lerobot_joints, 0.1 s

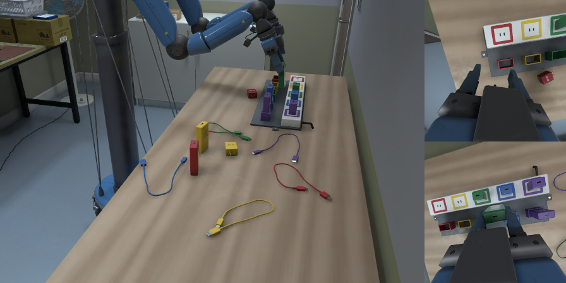R joints -14 23 98 -5 -94 14, 635 -98 1019, 45 3 -89, -2 -100 -4, 45. L joints 1 19 100 7 -100 -18, 601 194 989, 32 -12 -94, -33 -94 0, 63. Torso joints 745. Base. Camera 726 -1571 1478, -21 85 -48, 97 24 0
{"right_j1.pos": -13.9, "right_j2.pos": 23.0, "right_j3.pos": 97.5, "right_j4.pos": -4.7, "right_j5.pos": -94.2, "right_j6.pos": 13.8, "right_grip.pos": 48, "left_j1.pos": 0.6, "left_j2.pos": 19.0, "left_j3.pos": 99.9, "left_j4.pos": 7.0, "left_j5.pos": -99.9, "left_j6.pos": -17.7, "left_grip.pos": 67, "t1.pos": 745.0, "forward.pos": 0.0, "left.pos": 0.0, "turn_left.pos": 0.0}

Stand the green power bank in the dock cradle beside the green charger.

{"right_j1.pos": -18.6, "right_j2.pos": 23.0, "right_j3.pos": 95.0, "right_j4.pos": -6.3, "right_j5.pos": -95.6, "right_j6.pos": 17.4, "right_grip.pos": 38, "left_j1.pos": 0.6, "left_j2.pos": 19.0, "left_j3.pos": 99.9, "left_j4.pos": 7.0, "left_j5.pos": -99.9, "left_j6.pos": -17.7, "left_grip.pos": 67, "t1.pos": 745.0, "forward.pos": 0.1, "left.pos": 0.1, "turn_left.pos": 0.0}
